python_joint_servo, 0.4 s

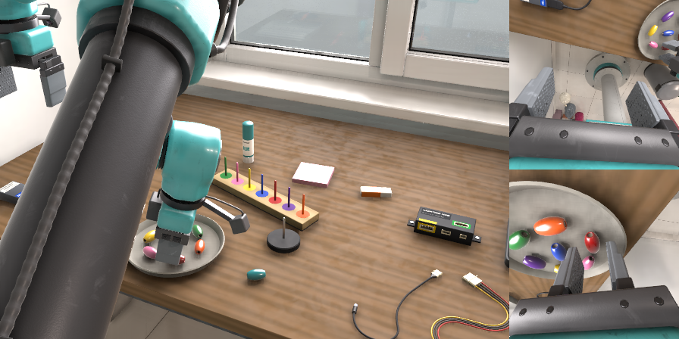R joints -22 62 94 -7 31 -81, 610 39 38, -9 24 -97, -94 -34 0, 32. L joints -6 30 102 -25 53 22, 618 279 277, 0 0 -100, 0 -100 0, 94. Camera 28 -360 584, 80 34 -50, 39 -92 -1
right.servo_j([-0.379, 1.079, 1.649, -0.120, 0.540, -1.415])
right.gripper.move(0.032)
left.servo_j([-0.099, 0.528, 1.773, -0.440, 0.925, 0.381])
left.gripper.move(0.094)

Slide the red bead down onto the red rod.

right.servo_j([-0.374, 1.106, 1.648, -0.129, 0.512, -1.408])
